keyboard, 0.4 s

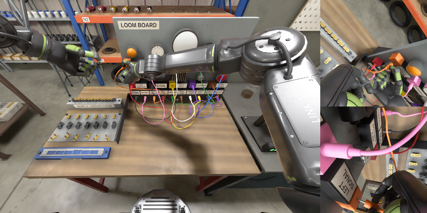R -179 278 510, -76 -14 63, -18 98 1, 1, tips 18 35 106, 19 56 108, 6 45 62, -10 43 56, -22 42 51. L -200 193 387, 90 34 25, 43 -71 -56, 11, tips 17 -28 106, 17 -65 108, 6 -43 74, -10 -40 67, -21 -39 59. Base. Head 0 47. Camera 549, 0 73 68, 100 0 0

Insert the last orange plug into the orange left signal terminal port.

R> d4 f1 w5 x1
